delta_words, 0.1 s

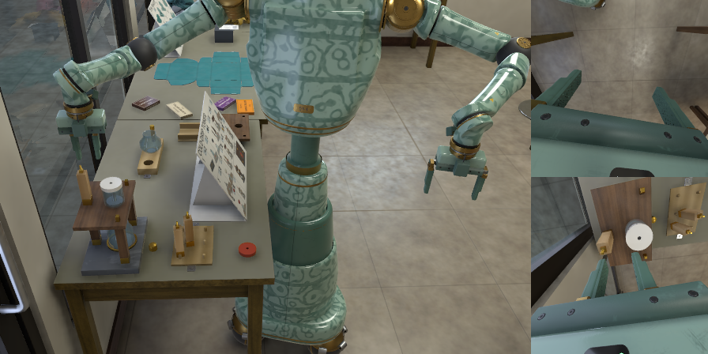R -446 711 1091, -1 100 0, 99 1 14, 37. L 504 760 1027, 0 100 0, 98 0 -20, 110. Base. Camera 1051, 2 58 82, 100 -3 0

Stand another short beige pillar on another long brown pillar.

R right 48 near 5 ccw 2 L right 0
